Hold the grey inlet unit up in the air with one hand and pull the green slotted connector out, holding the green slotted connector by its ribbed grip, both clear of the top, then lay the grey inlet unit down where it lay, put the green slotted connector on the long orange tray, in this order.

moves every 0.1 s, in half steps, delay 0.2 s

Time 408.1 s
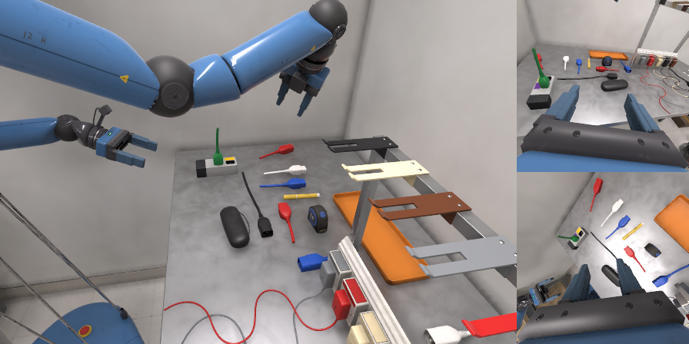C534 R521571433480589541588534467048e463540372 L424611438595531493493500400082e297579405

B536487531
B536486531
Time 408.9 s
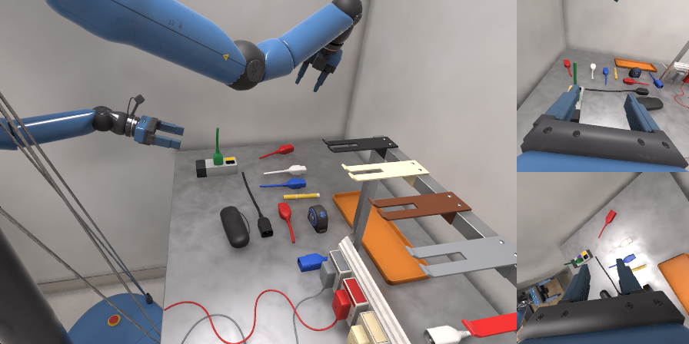C534 R536571479473589536593535484048e490540408 L440611466595531511511500401082e322579409

B527490523
B524491521
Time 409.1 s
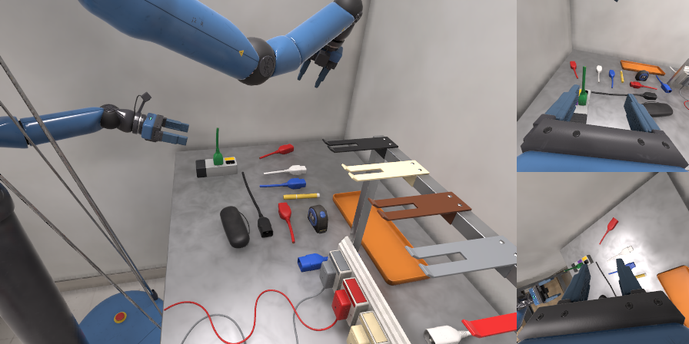C534 R539571489471589535593535488048e496540416 L443611472594531515516500401082e327579411

B520492518
B517493514
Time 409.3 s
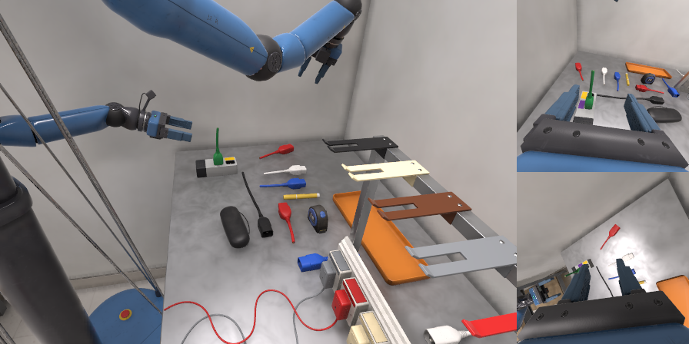C534 R540571498470589534593535491048e500540424 L445611477593531518519500402082e332579413

B513494511
B509496509
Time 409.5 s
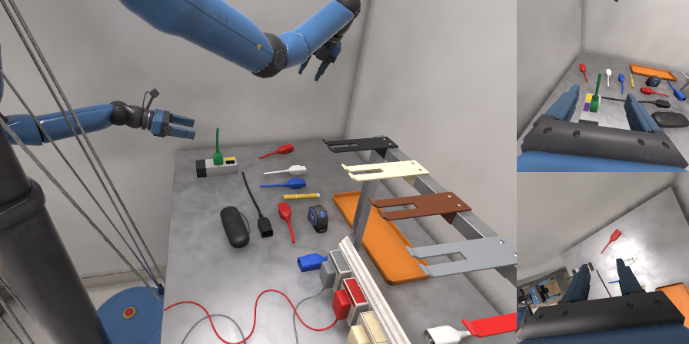C534 R541571505469589533594535494048e503540430 L447611482593531520521500402082e335579414

B505498505
hold
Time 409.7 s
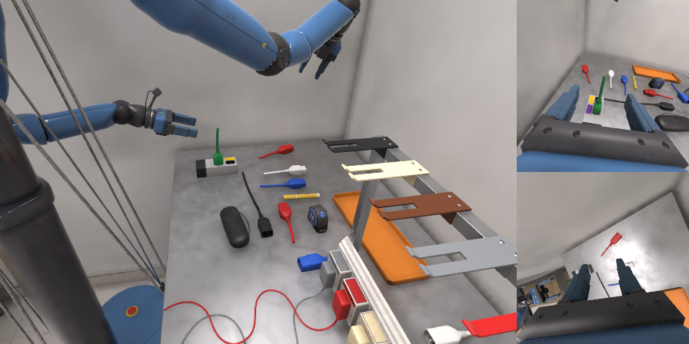C534 R542571509469589532594535495048e505540434 L448611484593531522523500403082e337579415

hold
hold
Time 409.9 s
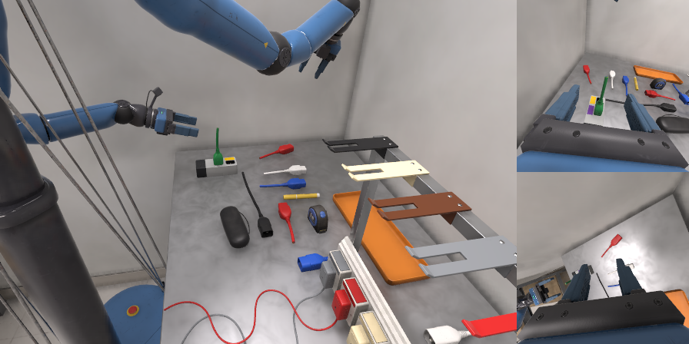C534 R542571510468589532594535496048e506540436 L448611485592531522524500403082e338579415

hold
hold
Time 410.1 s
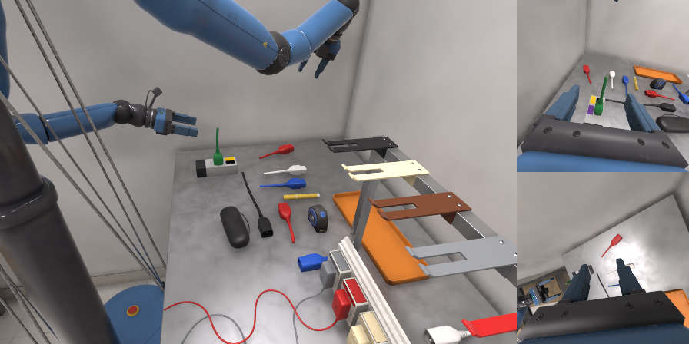C534 R541571510469589532594535496048e506540436 L447611485593531522524500403082e338579415

hold
R500504500 L500504500
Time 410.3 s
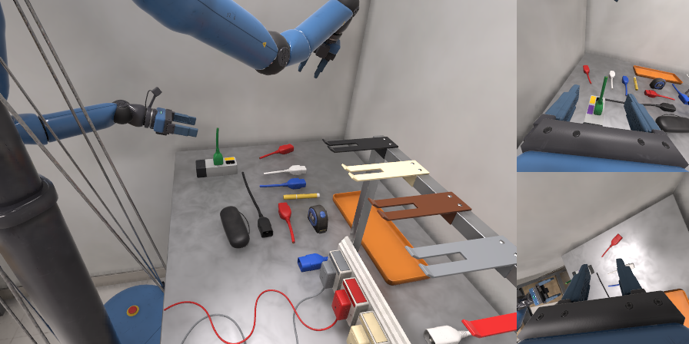C534 R541571509469589532594534496048e506540436 L447611484593531522524500403082e338579415

R499516499e500516500 L499516499e500516500
R499530499e500532500 L499530499e500534500
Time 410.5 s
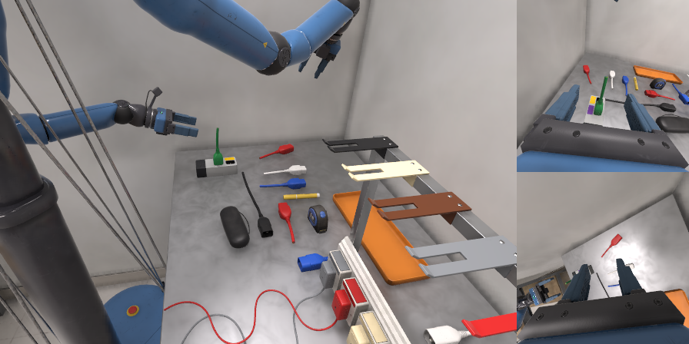C534 R541571510469589532594535496048e506540436 L448611485592531522524500403082e338579415

R500542500e500542500 L500542500e500542500
R501548501e499544499 L501550501e501542501
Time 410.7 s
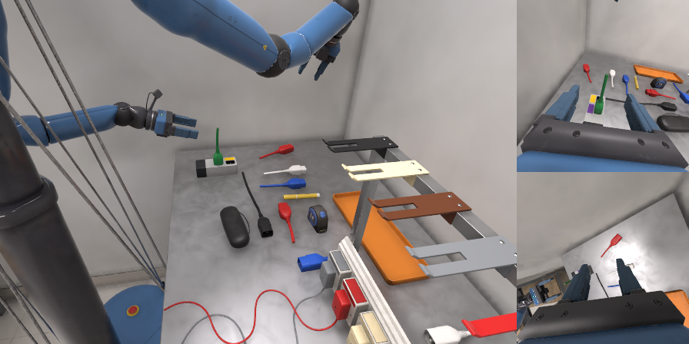C534 R541574509469589532594535496048e506541435 L447614484592531522524500403082e338580415

R501550501e499544499 L501550501e501542501
R500542500e500542500 L500542500e500542500
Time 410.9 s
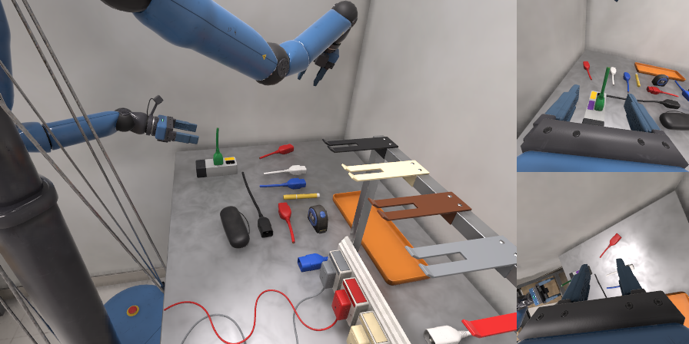C534 R541579509469589532594535496048e506546435 L447619484592531522524500403082e338585415

R499540499e500542500 L499540499e500540500
R499538499e500540500 L499538499e500540500
